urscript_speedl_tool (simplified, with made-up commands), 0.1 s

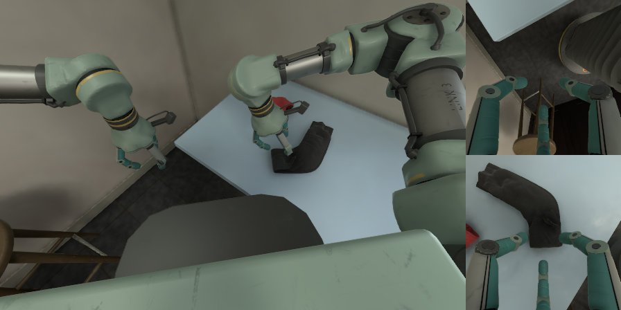R 142 448 341, 45 89 -3, -51 23 -83, 59, tips 0 -37 147, 32 19 146, -33 19 146. L -227 433 275, -1 100 0, 86 0 -52, 60, tips 0 38 147, 33 -19 147, -33 -19 147. Base. Head -8 56. Camera 1363, 0 83 55, 100 0 0

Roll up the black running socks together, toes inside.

right: speedl(in_tool([-0.005, 0.001, -0.002, 0.03, 0.03, -0.01]), a=5)
right: rq_move(149)
right: set_thumb([0.000, 0.000, 0.000])
right: set_index([0.000, 0.000, 0.000])
right: set_middle([0.000, 0.000, 0.000])
left: speedl(in_tool([0.000, 0.000, 0.000, 0.00, 0.00, 0.00]), a=5)
left: rq_move(147)
left: set_thumb([0.000, 0.000, 0.000])
left: set_index([0.000, 0.000, 0.000])
left: set_middle([0.000, 0.000, 0.000])
set_base([0.000, 0.000, 0.00])
set_head([0.00, 0.00])
